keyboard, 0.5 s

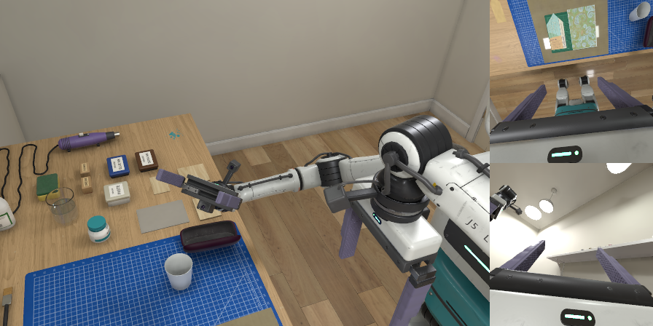R -106 600 669, -23 -73 -64, -91 -7 41, 128. L 193 550 395, 0 100 0, -34 0 94, 128. Camera 985, 1 63 78, 100 -1 0

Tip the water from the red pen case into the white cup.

R> a24 f102 s25 i23 e9 l16
